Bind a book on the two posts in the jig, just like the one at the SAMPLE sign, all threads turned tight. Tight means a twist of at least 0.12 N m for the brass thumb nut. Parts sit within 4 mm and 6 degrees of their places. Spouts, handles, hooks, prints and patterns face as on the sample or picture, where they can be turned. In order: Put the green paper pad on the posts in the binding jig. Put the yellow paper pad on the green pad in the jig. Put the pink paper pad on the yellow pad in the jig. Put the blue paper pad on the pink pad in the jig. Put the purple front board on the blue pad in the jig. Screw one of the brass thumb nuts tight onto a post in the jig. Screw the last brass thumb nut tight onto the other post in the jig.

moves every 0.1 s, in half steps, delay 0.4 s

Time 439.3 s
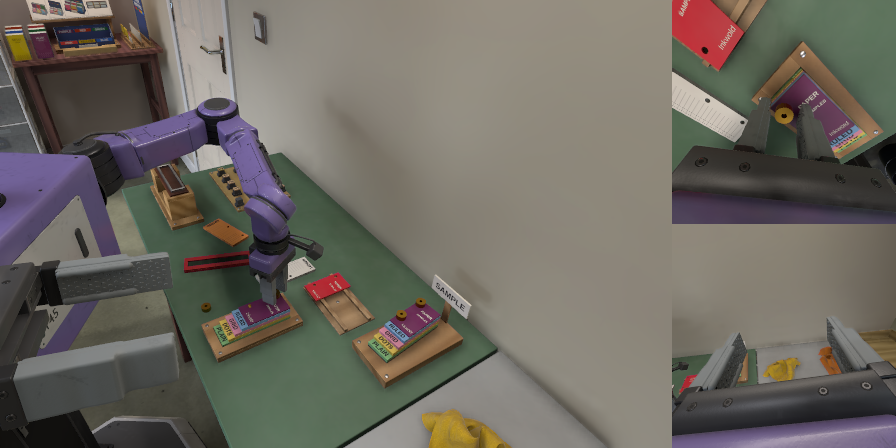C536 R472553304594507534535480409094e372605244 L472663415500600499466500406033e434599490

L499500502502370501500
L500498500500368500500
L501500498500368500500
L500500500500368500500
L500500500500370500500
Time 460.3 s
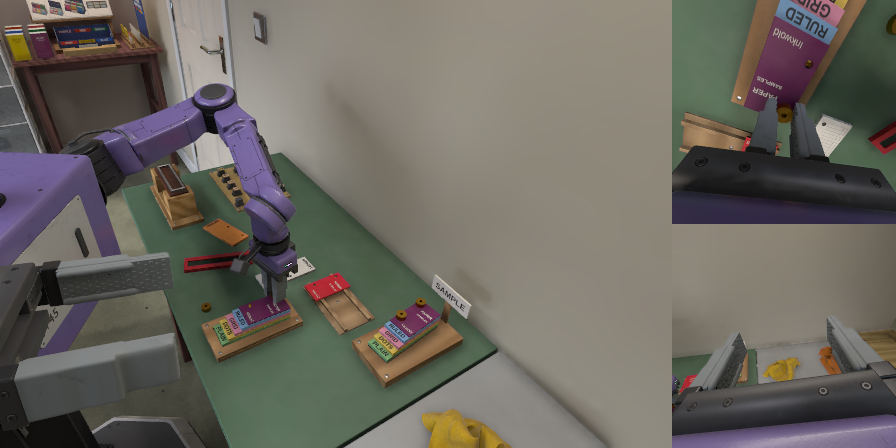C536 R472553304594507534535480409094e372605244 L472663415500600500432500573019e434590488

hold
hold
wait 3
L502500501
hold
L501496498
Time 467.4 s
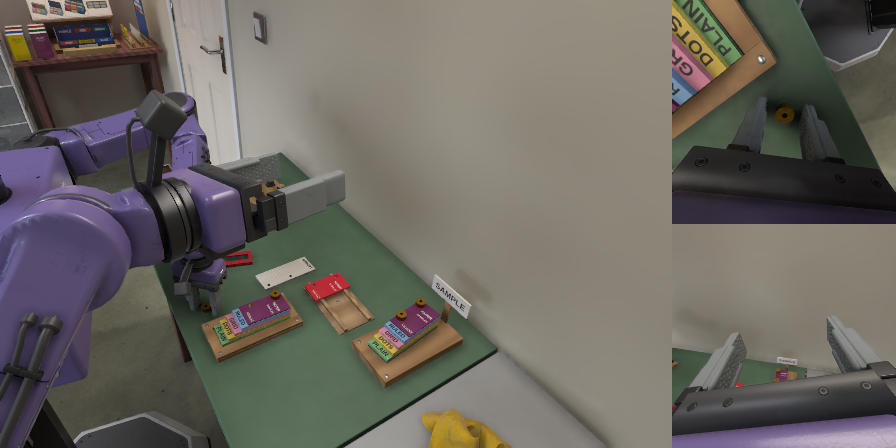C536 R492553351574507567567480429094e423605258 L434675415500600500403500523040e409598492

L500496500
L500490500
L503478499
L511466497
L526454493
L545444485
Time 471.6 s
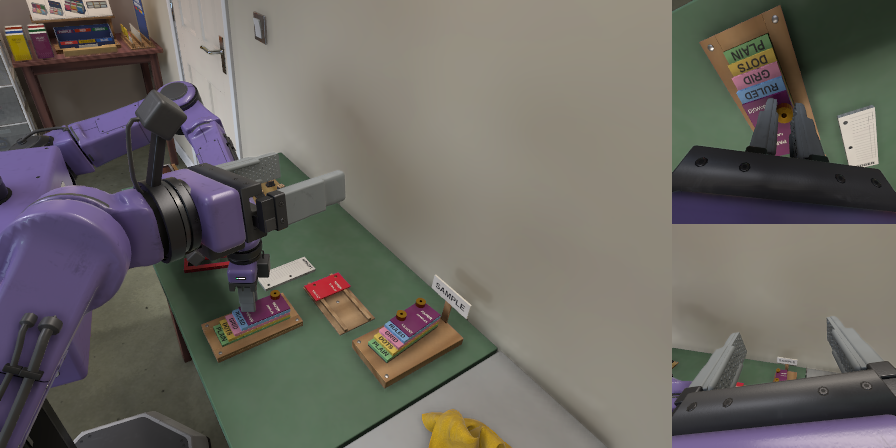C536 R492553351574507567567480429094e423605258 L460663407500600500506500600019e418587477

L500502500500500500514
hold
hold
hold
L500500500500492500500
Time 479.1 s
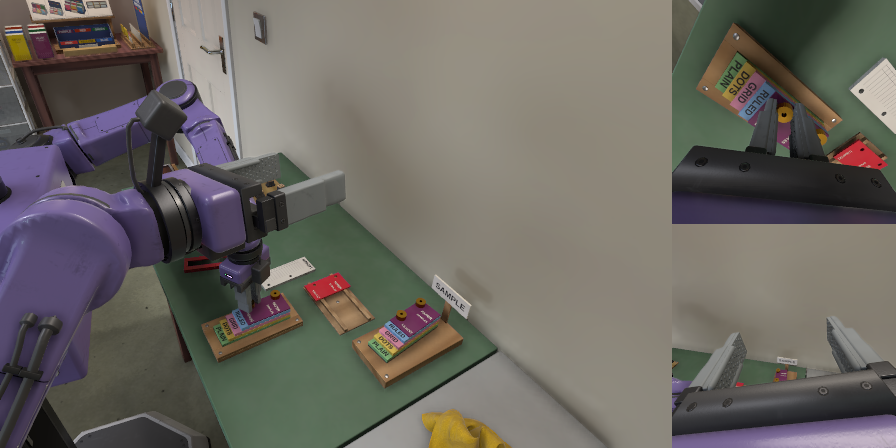C536 R492553351574507567567480429094e422605258 L460663408500600500547500588019e418586477

L499500502500366500500
L499500502500366500500e501518506
L500498500500366500500
L500500500500366500500
L500500500500366500500
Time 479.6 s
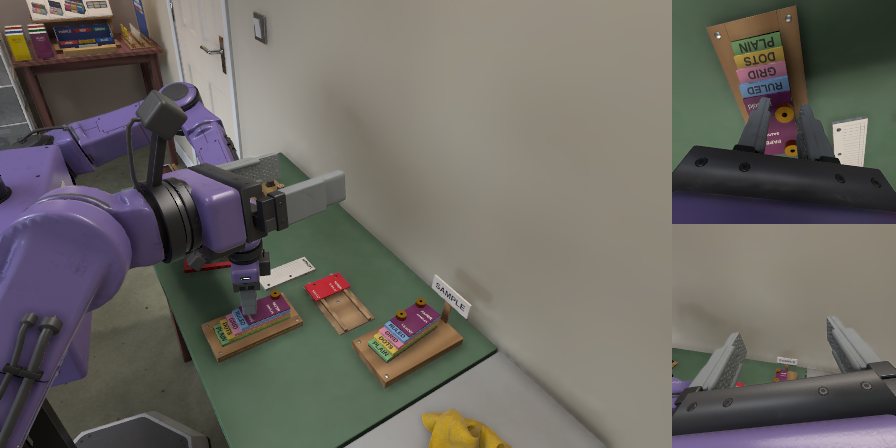C536 R492553351574507567567480429094e422605258 L460663407500600500472500596033e418587477

L500500500500366500500e501522506
L498498499500368500500
L500500500500366500500
L500500500500366500500
L500500500500366500500
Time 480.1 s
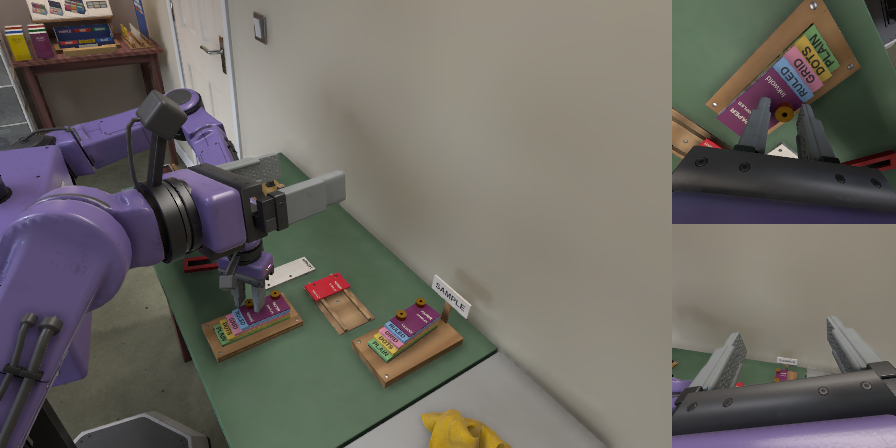C536 R492553351574507567567480429094e423605258 L460663408500600500403500524033e418591479

L500500500500368500500e501530506
L499500502500366500500
L499500502500366500500
L500500500500366500500
L500500500500368500500
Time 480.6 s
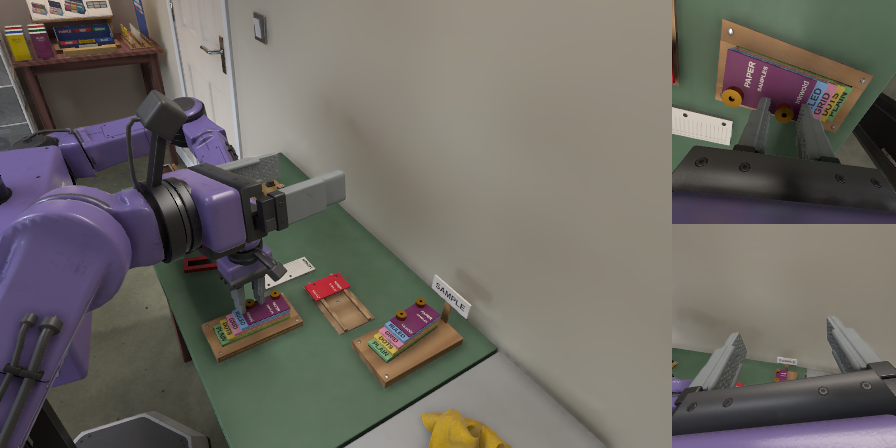C536 R492553351574507567567480429094e423605258 L460663407500600500430500428033e418596480

L500500500502366501500
L500498500502366501500
L500500500500366500500
L500500500501368498500e498540499
Re500500500 L500500500500368500500
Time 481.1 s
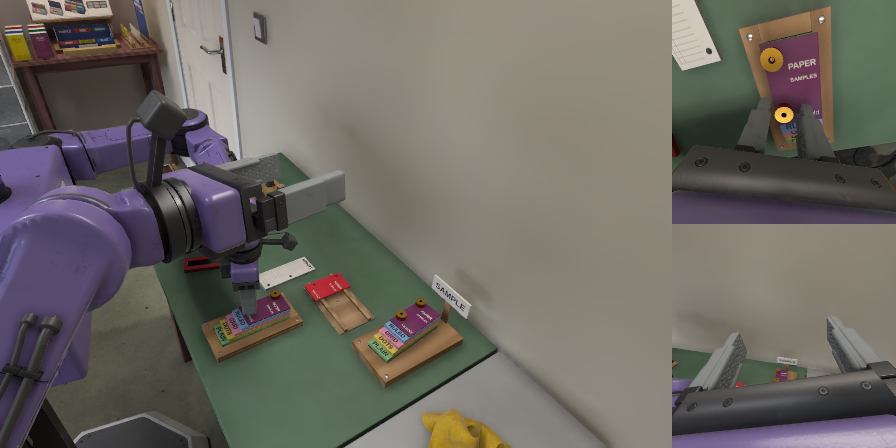C536 R492553351574507567567480429094e422605258 L460663408500600499527499404033e419602481

L498500499500366500500e499536497
L500502500500366500500
L500498500502366501500
L500498500500374500500
L497500501500412500500
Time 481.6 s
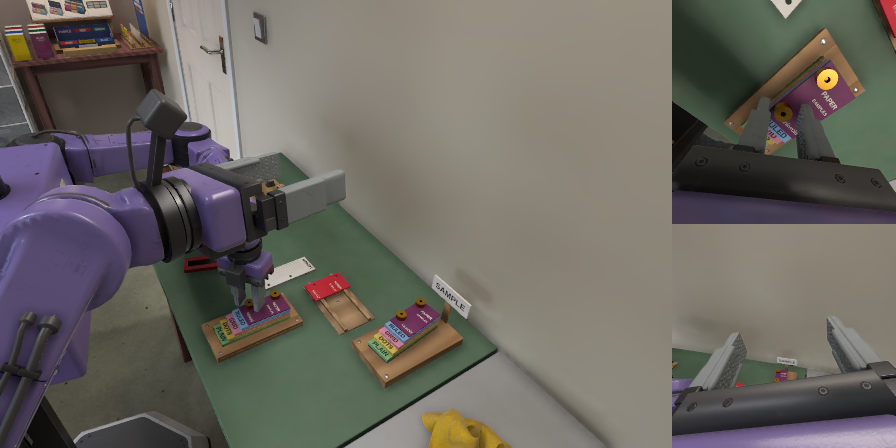C536 R492553351574507567567480429094e422604258 L460662408500600500597500475033e418610481

hold
hold
hold
L500500500500546500479
L500500500500594500500
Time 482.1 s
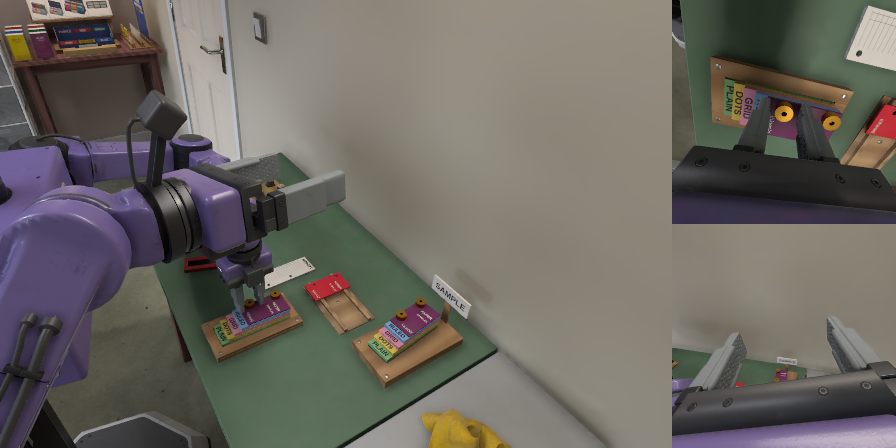C536 R492553351574507567567480429094e423605258 L460662408500600500580500560033e418617480

L502500501500626500500
L500500500500632500500
L500500500500634500500
L500500500500634500500
L500500500500634500504
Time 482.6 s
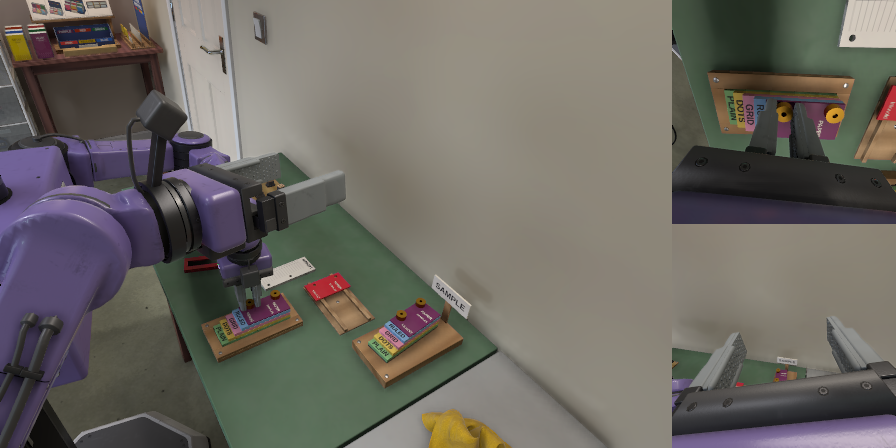C536 R492553351574507567567480429094e423605258 L460663408500600500595500531019e418615480

L500500500500634500500
L500500500500634500500
L500500500500634500500
L500500500500634500500e500478500
Re498498499 L500500500500634500500
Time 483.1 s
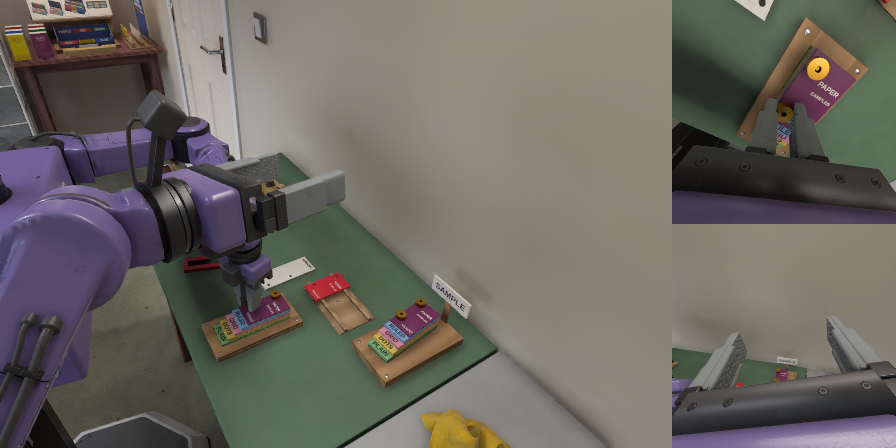C536 R492553351574507567567480429094e423605258 L460663408500600500575500433019e419607481

L500500500500634500500
L500500500498632499500
L500500500500632500500
L500500500500634500500
L500500500500634500500
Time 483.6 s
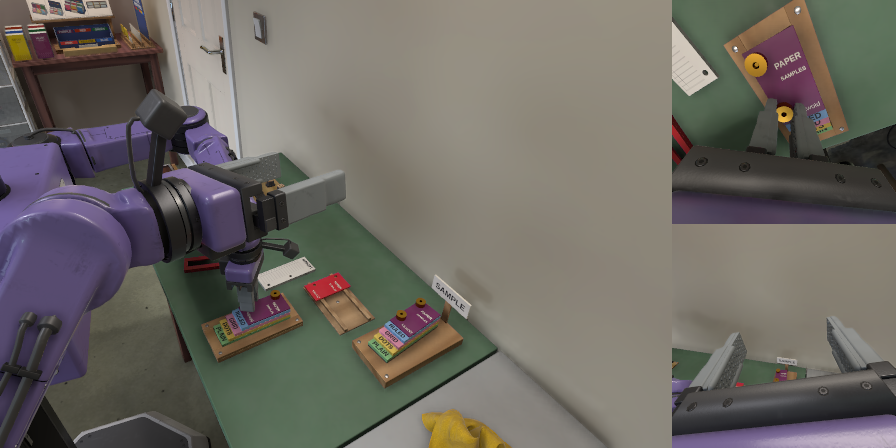C536 R492553351574507567567480429094e422604258 L460663408500600500479500402019e419601481

L500500500498634499500
L500500500498634499500
L500500500500634500500
L500500500500634500500
L500500500500634500500
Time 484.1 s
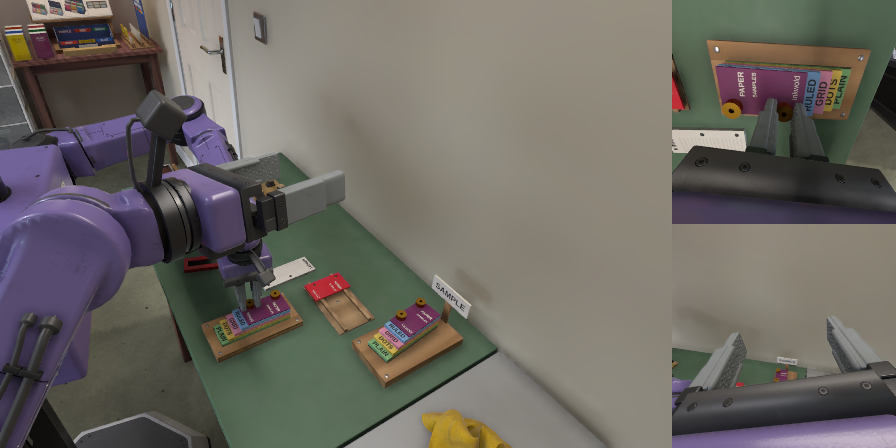C536 R492553351574507567567480429094e423605258 L460663408500600500405500468019e419595480

L500500500500634500500
L500500500500634500500
L500500500500634500500
L500500500500634500500
L500500500500634500500
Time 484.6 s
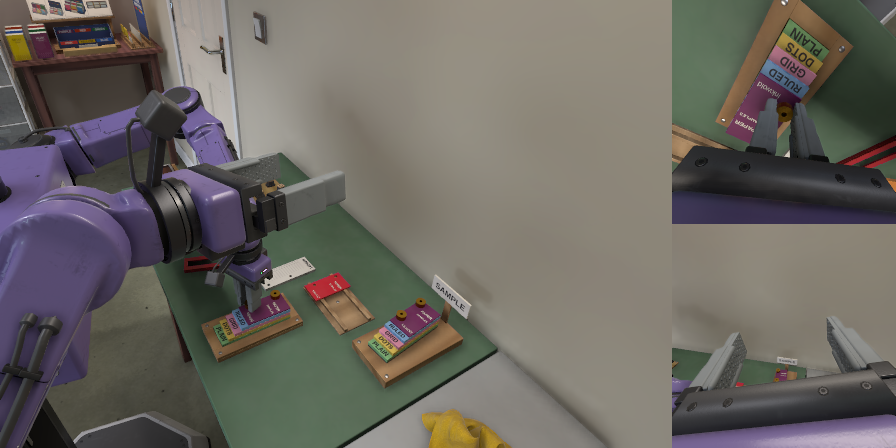C536 R492553351574507567567480429094e422605258 L460663408500600500425500566019e418590478

L500500500500626500500
L500500500500586500500
L500500500500542500500
hold
hold
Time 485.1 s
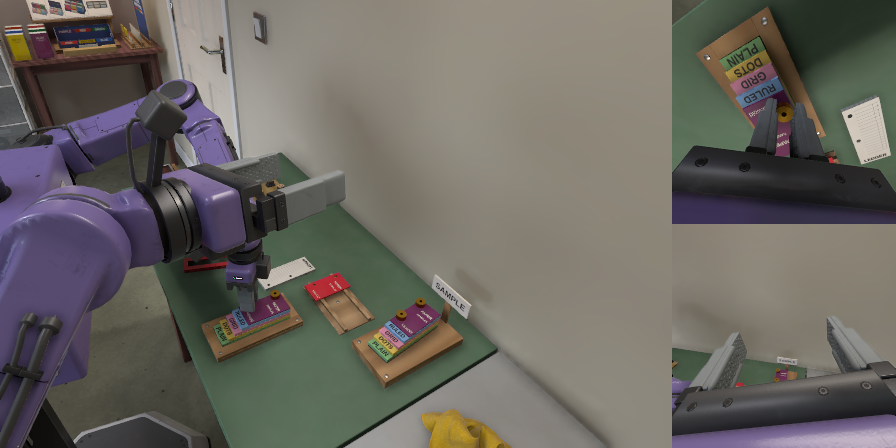C536 R492553351574507567567480429094e422605258 L460663408500600500520500598019e418586477

hold
L500500500500454500514
L500500500500408500500e501516506
L500500500500374500500
L500500500500368500500
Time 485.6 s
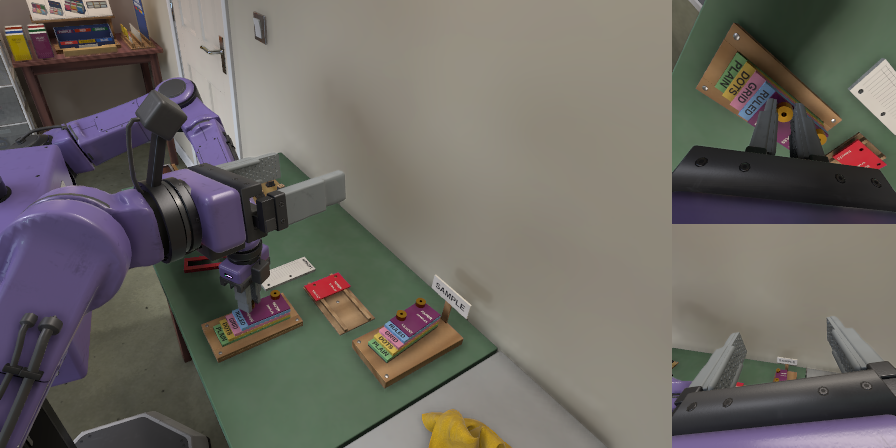C536 R492553351574507567567480429094e423605258 L460663408500600500546500589019e418585476

L500500500500366500500
L500500500500366500500
L500500500500366500500
L500500500500366500500
L499500502500366500500
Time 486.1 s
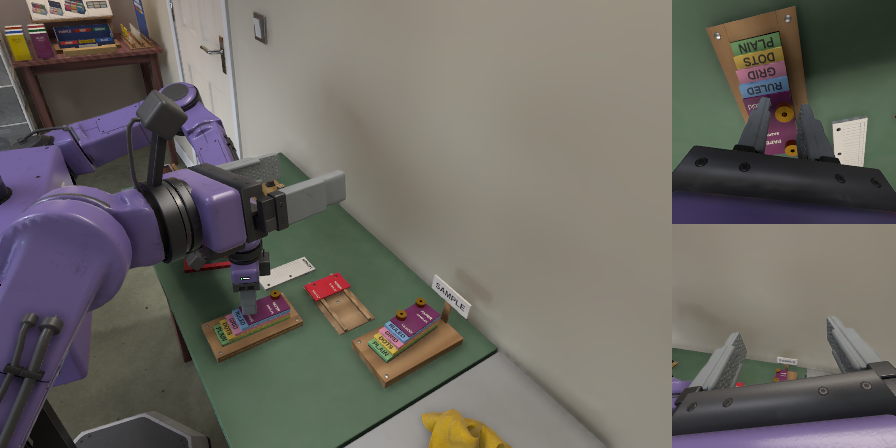C536 R492553351574507567567480429094e423605258 L460663407500600500473500596033e418587477

L499500502500366500500e501526510
L500500500500366500500
L500500500500366500500
L500500500501366498500
L500500500501366498500
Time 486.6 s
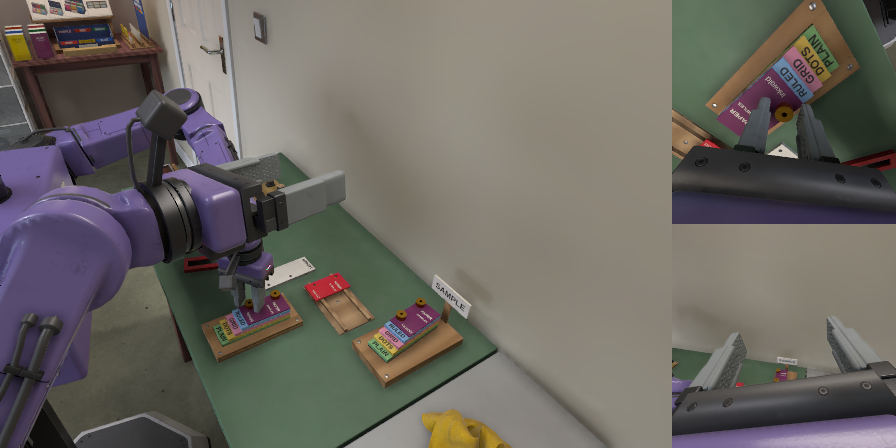C536 R492553351574507567567480429094e423605258 L460663408499600500403499524033e418591478

L500500500500366500500
L500500500500366500500
L500500500500366500500
L500500500500368500500
L500500500500368500500
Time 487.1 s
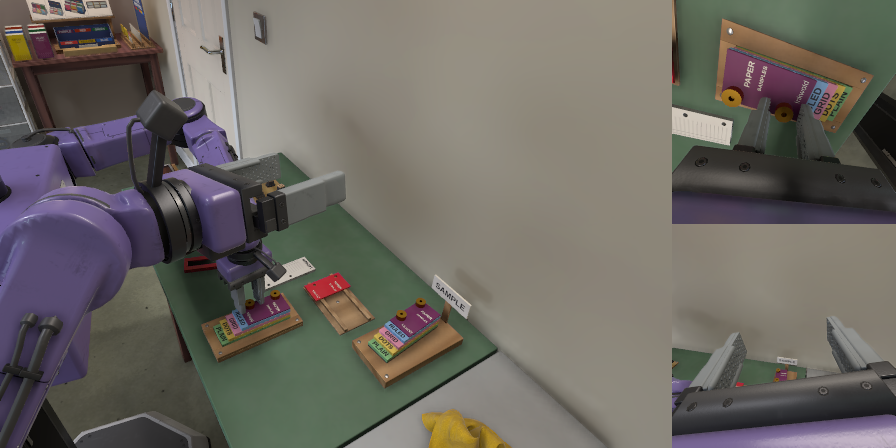C536 R492553351574507567567480429094e422605258 L460663407500600500430500428033e419596480

L500500500500366500500e501536503
L499500502500366500500
L499502502500366500500
L500500500500366500500
L500500500502366501500
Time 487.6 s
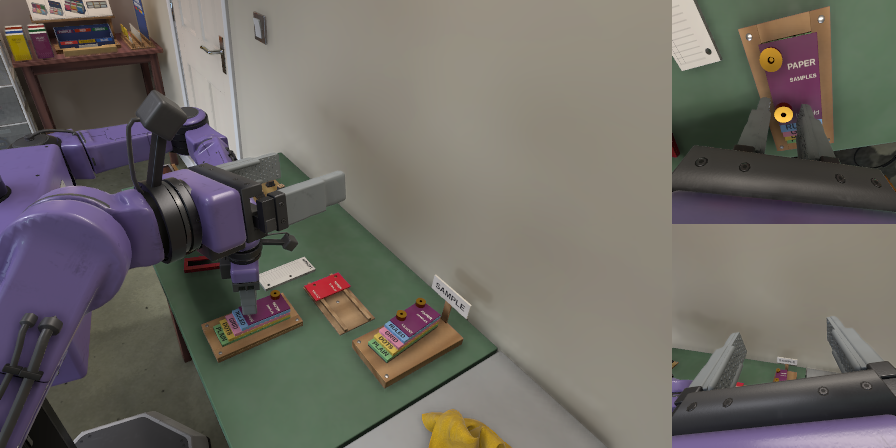C536 R492553351574507567567480429094e422605258 L460663408500600500527500404033e419601481

L500500500502366501500
L498500499500374500500
L500500500500414500500
L500500500500458500500
L500500500
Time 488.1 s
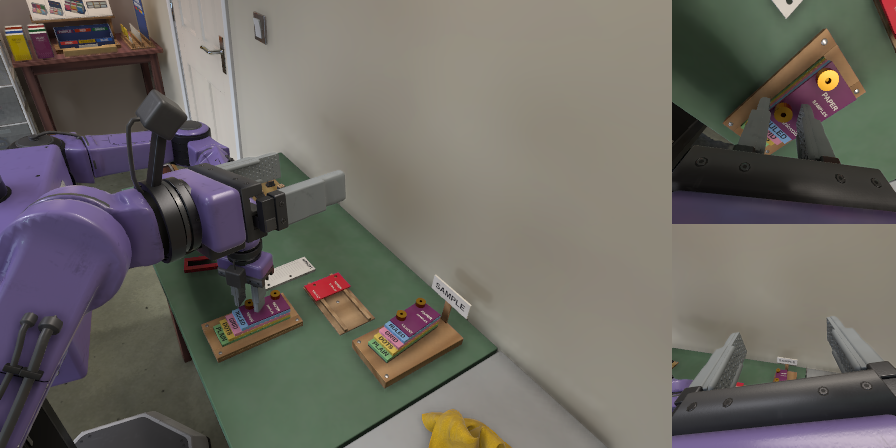C536 R492553351574507567567480429094e422605258 L460663408500600500597500475033e418609481

hold
hold
L499500502500548500479
L499500502500594500500
L500500500500626500500
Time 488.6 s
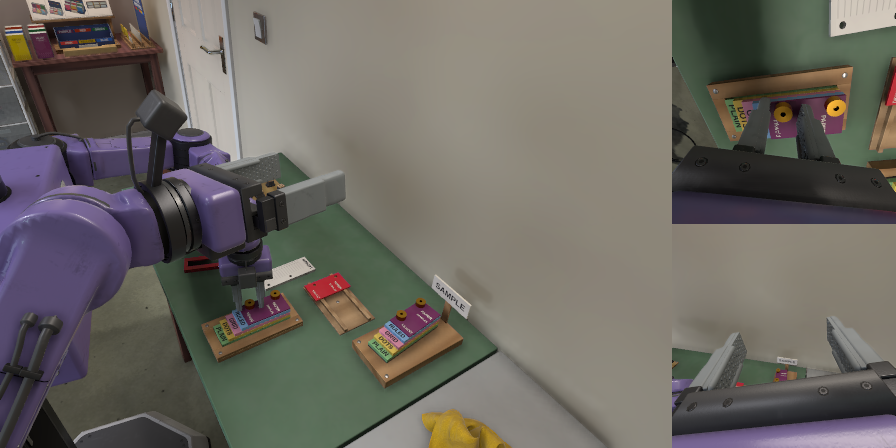C536 R492553351574507567567480429094e422605258 L460663408500600500597500524033e418613480

L500500500500632500500
L500500500500634500500
L500500500500634500500
L500500500500634500504
L500500500500634500500
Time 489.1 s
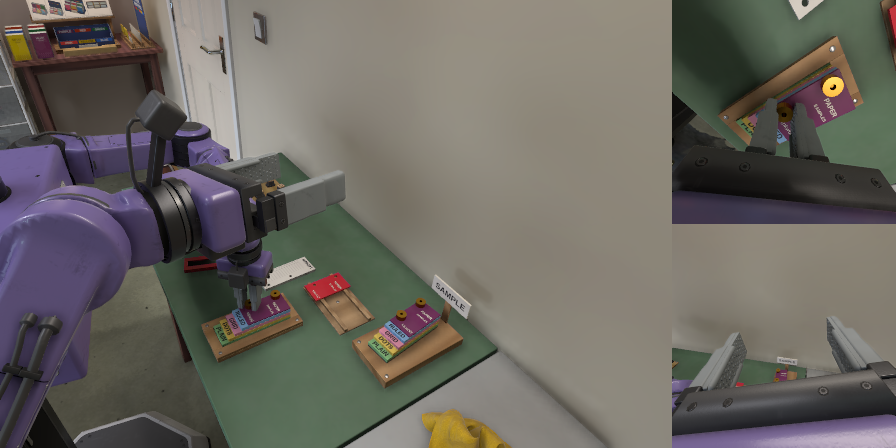C536 R492553351574507567567480429094e422605258 L460663408500600500595500470019e419610481

L500500500500634500500
L500500500500634500500e499476497
L500500500500634500500
L500500500500634500500
L500500500500632500500
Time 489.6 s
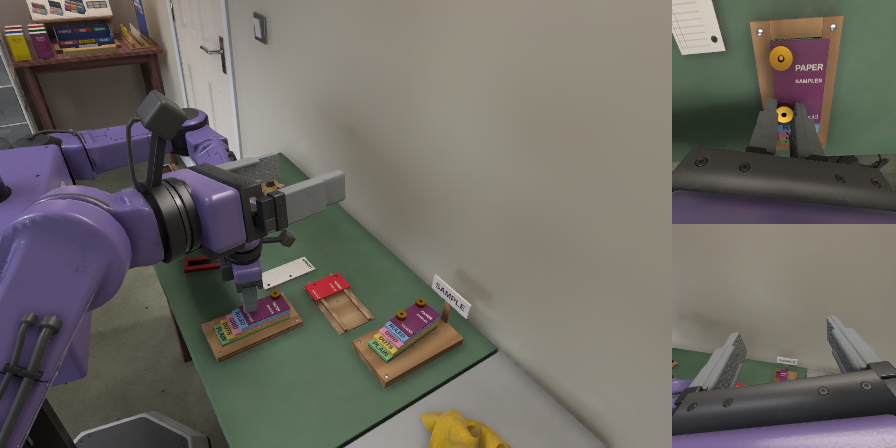C536 R492553351574507567567480429094e422605258 L460663408500600500521500402019e419602481

L500500500500632500500
L500500500500634500500
L500500500500634500500
L500500500500634500500
L500500500500634500500
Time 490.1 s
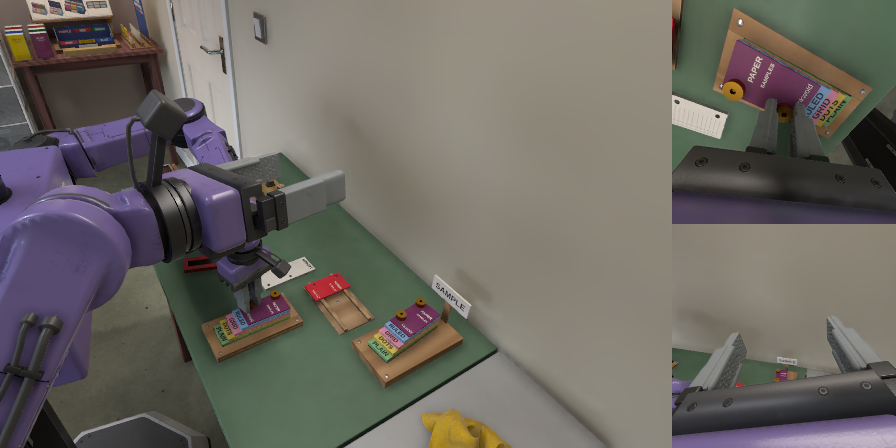C536 R492553351574507567567480429094e423605258 L460663408500600500426500433019e419596480

L500500500500634500500
L500500500500634500500
L500500500500634500500e499490497
L500500500500634500500
L500500500500634500500
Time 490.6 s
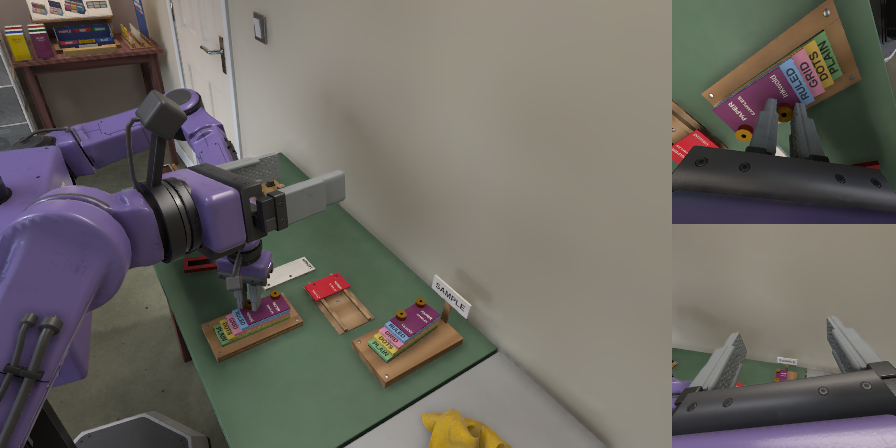C536 R492553351574507567567480429094e423605258 L460663408500600500405500530019e418591479

L500500500500634500500
L500500500500634500500
L500500500500626500500
L500500500500586500500
L500500500500542500500
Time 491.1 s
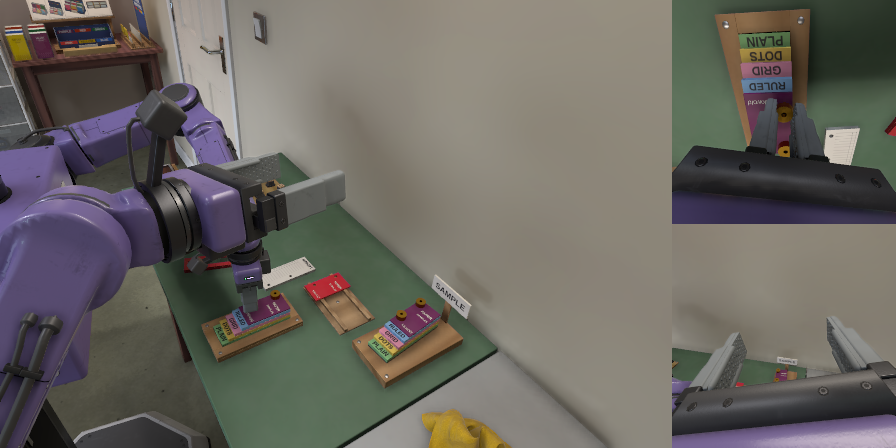C536 R492553351574507567567480429094e423605258 L460663408500600500478500598019e418588478

hold
hold
hold
L500500500500454500514
L500500500500408500500
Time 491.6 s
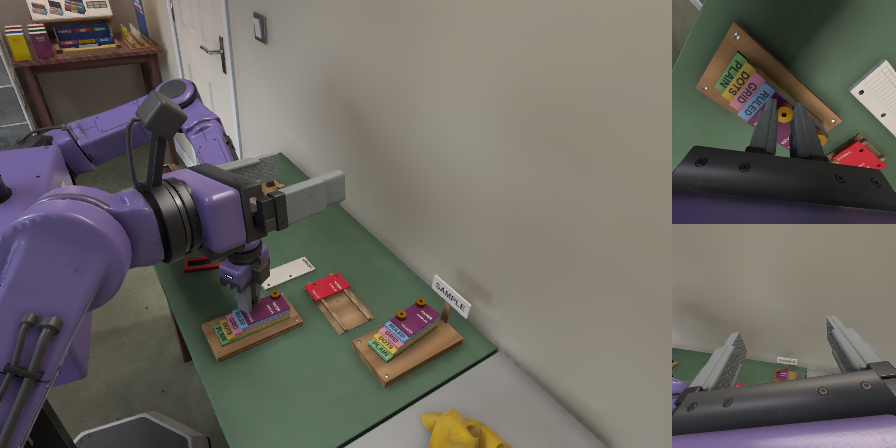C536 R492553351574507567567480429094e423605258 L460663408500600500546500589019e418585477

L500500500500374500500
L500500500500368500500
L500500500500366500500
L500500500500366500500e502522508
L500500500500366500500
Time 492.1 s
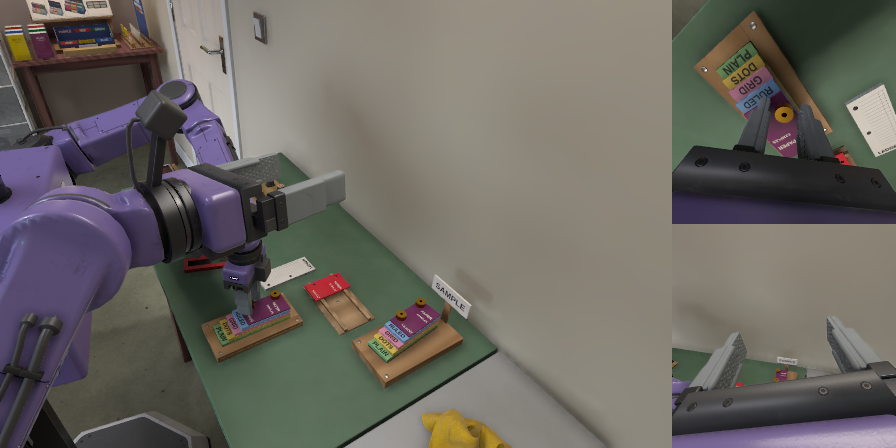C536 R492553351574507567567480429094e423605258 L460663408500600500514500599033e418586477

L500500500500366500500
L500500500500366500500
L500500500500366500500
L500500500500366500500
L499500502500366500500
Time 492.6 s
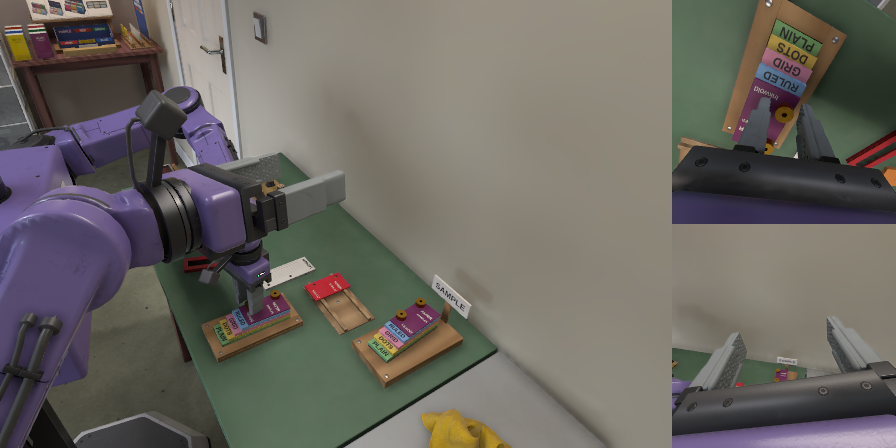C536 R492553351574507567567480429094e423605258 L460663407500600500421500562033e418589478

L499500502500366500500
L500500500501368498500
L500500500500366500500
L500500500500366500500e500532507
L500500500500366500500
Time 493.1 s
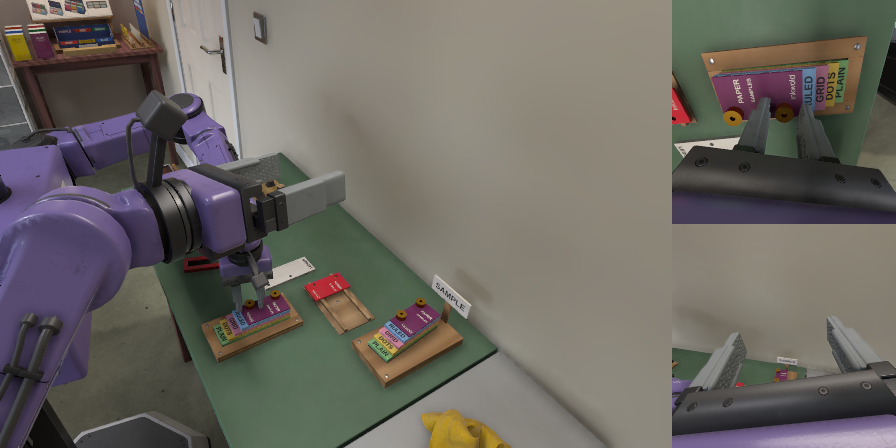C536 R492553351574507567567480429094e423605258 L460663408500600500407499463033e418593479

L500500500500368500500
L500502500500368500500
L500500500500366500500
L500500500502366501500
L500500500502366501500
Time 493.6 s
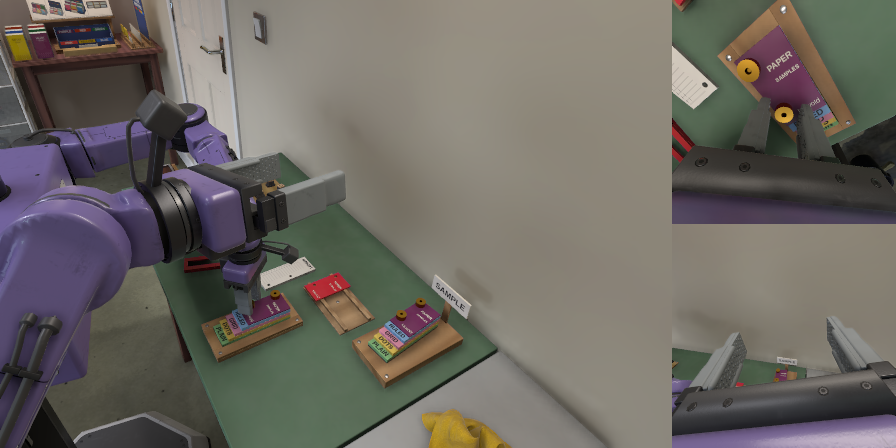C536 R492553351574507567567480429094e422604258 L460663408500600500486500401033e419599481

L500500500500366500500
L500500500501366498500
L499500502500366500500
L497500501500374500500
L500500500500414500500
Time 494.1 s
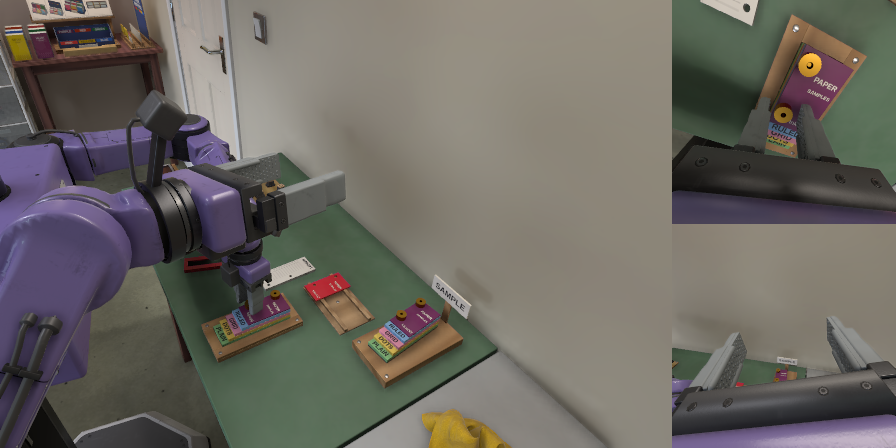C536 R492553351574507567567480429094e422604258 L460663408500600500578500438033e419605481

L500500500500458500500
hold
hold
hold
L500500500500546500479
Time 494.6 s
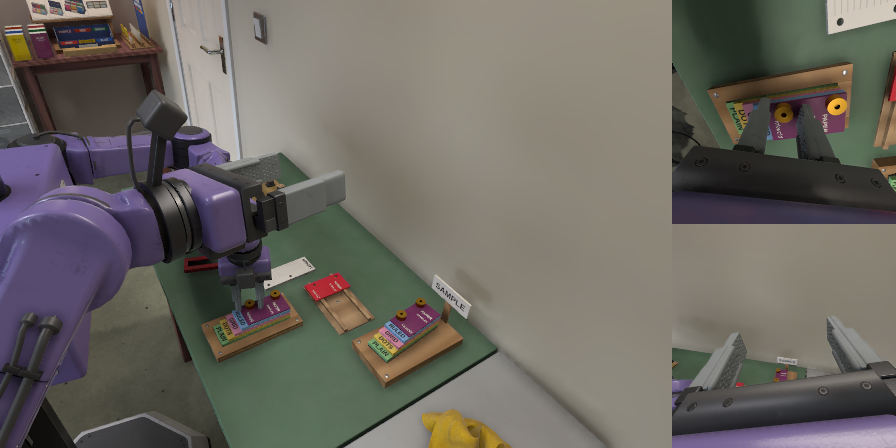C536 R492553351574507567567480429094e422604258 L460663408500600500598500522033e418612481

L500500500500590500500
L500500500500624500500
L500500500500630500500
L500500500501630498500e502470501
L500500500501630498500
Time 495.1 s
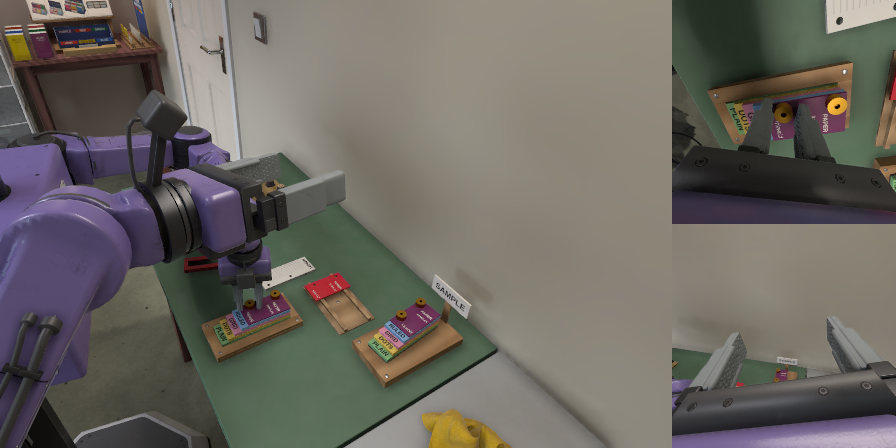C536 R492553351574507567567480429094e422604258 L460663408500600500600500510019e418612481

L500500500500630500500
L500500500500630500500
L500500500500630500500
L500500500500630500500
L500500500500630500500
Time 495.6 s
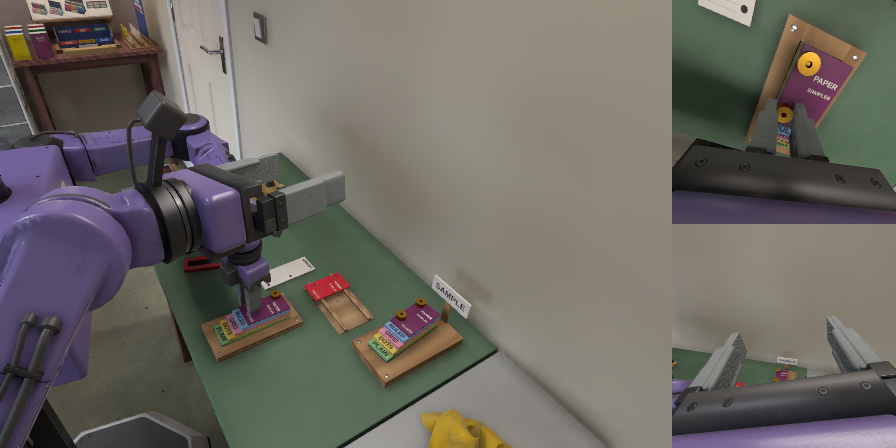C536 R492553351574507567567480429094e423605258 L460663408500600500561500421019e419605481

L500500500500630500500
L500500500500630500500
L500500500500630500500
L500500500498632499500e498486499
L500500500498632499500
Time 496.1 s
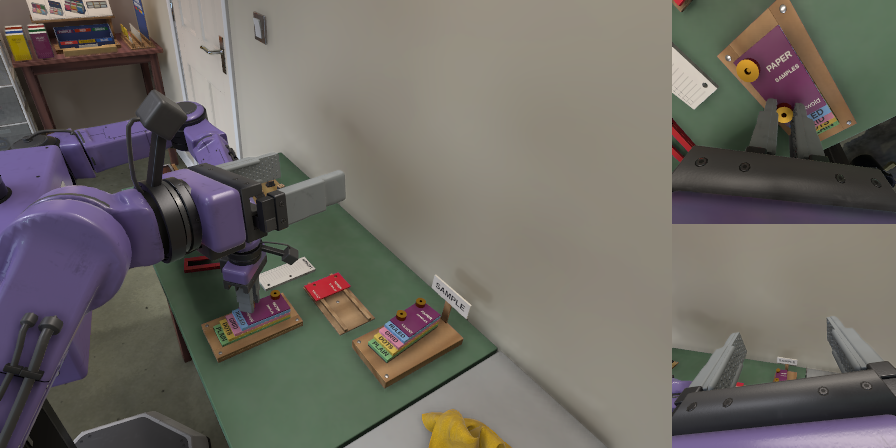C536 R492553351574507567567480429094e423605258 L460663408500600500465500406019e419598480

L500500500500632500500
L500500500500630500500
L500500500500632500500
L500500500500624500500
L500500500500588500500
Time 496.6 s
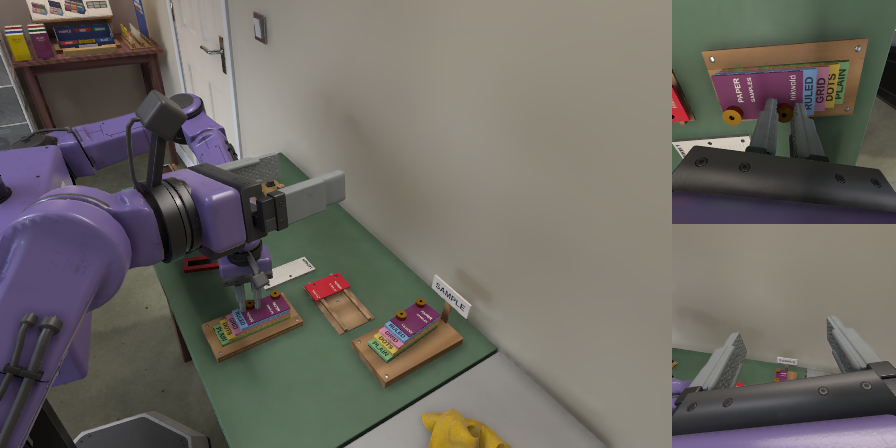C536 R492553351574507567567480429094e423605258 L460663408500600499402500480019e418594479

L500500500500544500500
hold
hold
hold
L502500501500504500521
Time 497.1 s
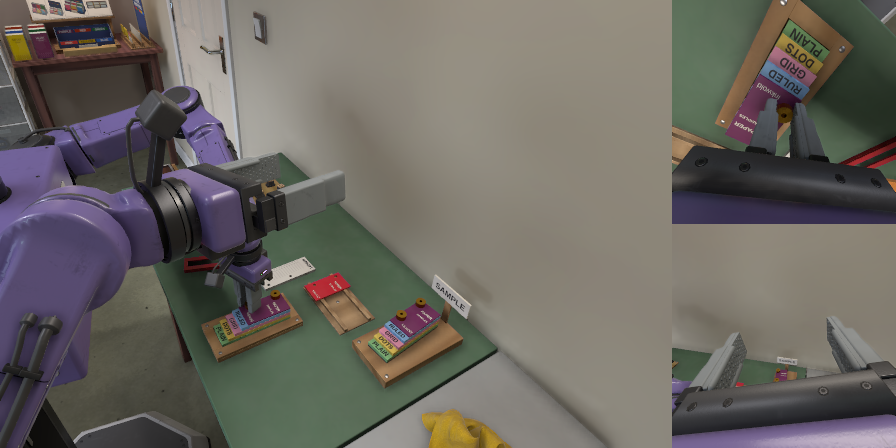C536 R492553351574507567567480429094e423605258 L460663407500600500421500561019e418589478

hold
L500500500500502500500
hold
L498498499
L500492500
L503482502
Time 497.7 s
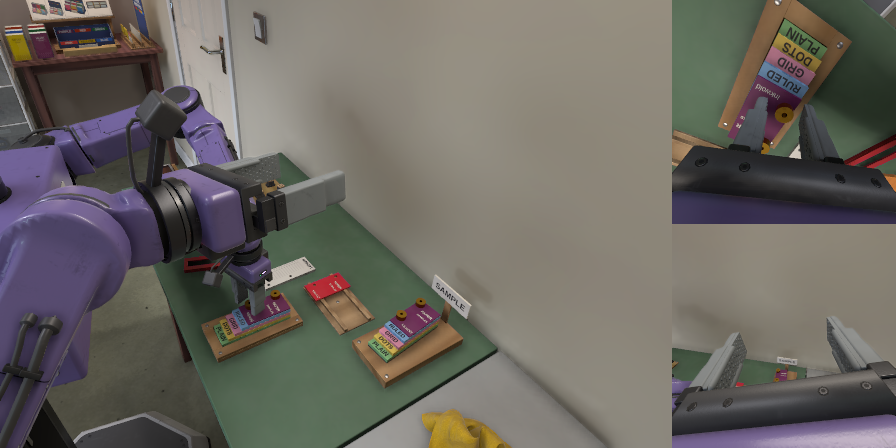C536 R492553351574507567567480429094e423605258 L460663408500600500423500564040e418589478

L508468503499500497500
L517452506498500492500
L527436510496500483500
L541424514495500478500
L550418517494500472500
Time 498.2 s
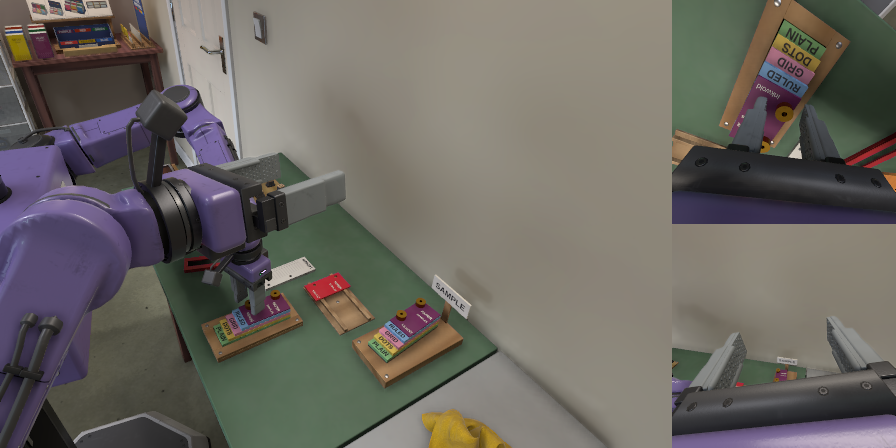C536 R492553351574507567567480429094e423605258 L460662407500600500423500564040e418589478

L555420518493500470530
L553428517494500472500
L542444512495500478500
L530460509496500483500
L516478505
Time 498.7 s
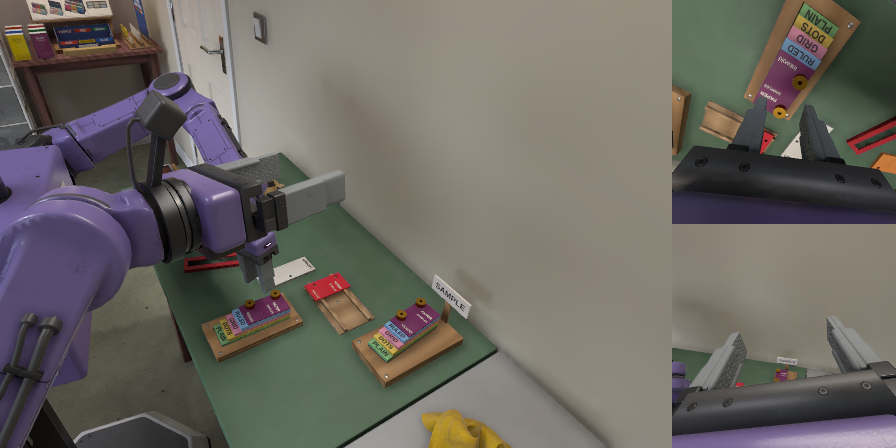C536 R492553351574507567567480429094e423605258 L467648410512599497424512564040e414582481

L508490503
hold
hold
hold
hold
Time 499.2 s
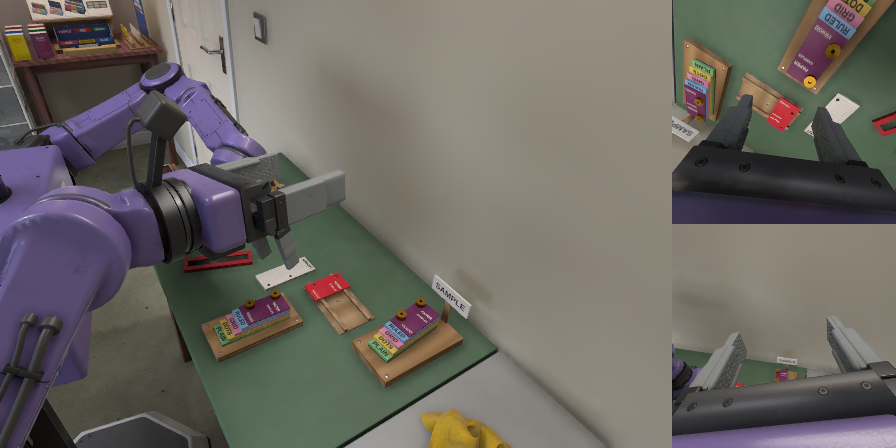C536 R492553351574507567567480429094e423605258 L476636412528596493427526563070e410579484

hold
hold
hold
hold
hold
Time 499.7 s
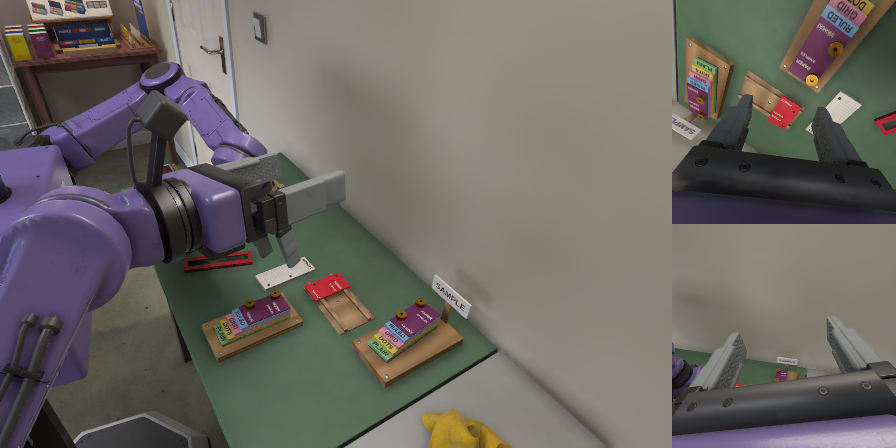C536 R492553351574507567567480429094e423605258 L476636413529596493427526563070e410579484

hold
hold
hold
hold
hold
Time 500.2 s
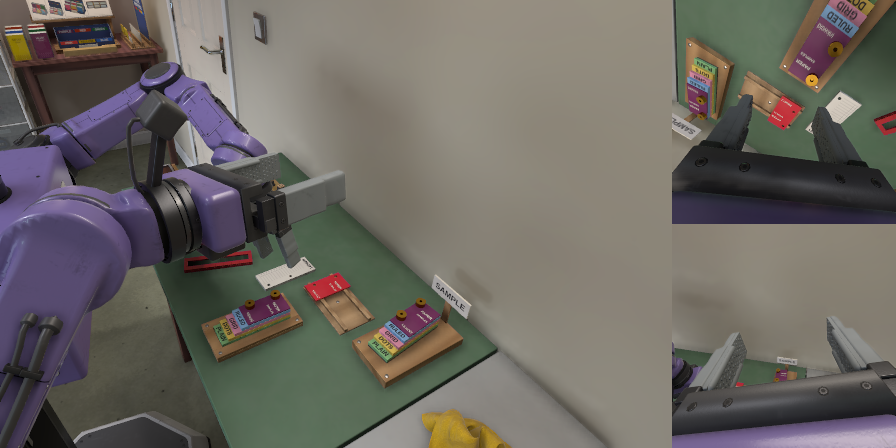C536 R492553351574507567567480429094e423605258 L476636413529596493427526563070e410579484

done
